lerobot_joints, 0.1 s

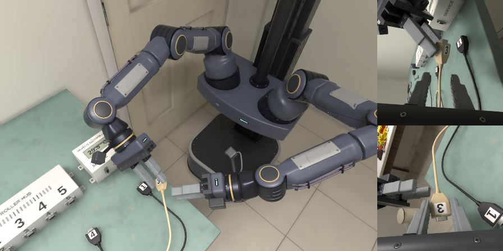R joints -13 65 -10 31 44 80 153, 668 50 935, -1 81 -58, 50 -51 -71, 31. L joints 39 48 55 87 15 20 16, 658 119 938, 62 -72 -31, -29 16 -94, 32. Torso joints 378. Camera 845 279 1556, -48 -36 -80, -64 77 3
{"right_j1.pos": -13.2, "right_j2.pos": 65.4, "right_j3.pos": -10.1, "right_j4.pos": 31.5, "right_j5.pos": 43.7, "right_j6.pos": 80.5, "right_j7.pos": 153.0, "right_grip.pos": 28, "left_j1.pos": 39.5, "left_j2.pos": 48.4, "left_j3.pos": 55.2, "left_j4.pos": 87.0, "left_j5.pos": 14.5, "left_j6.pos": 19.6, "left_j7.pos": 15.9, "left_grip.pos": 29, "t1.pos": 378.2}

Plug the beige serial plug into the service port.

{"right_j1.pos": -13.2, "right_j2.pos": 65.4, "right_j3.pos": -10.1, "right_j4.pos": 31.4, "right_j5.pos": 43.6, "right_j6.pos": 80.5, "right_j7.pos": 153.0, "right_grip.pos": 0, "left_j1.pos": 31.5, "left_j2.pos": 45.6, "left_j3.pos": 47.3, "left_j4.pos": 85.4, "left_j5.pos": 13.5, "left_j6.pos": 17.7, "left_j7.pos": 21.0, "left_grip.pos": 29, "t1.pos": 378.1}
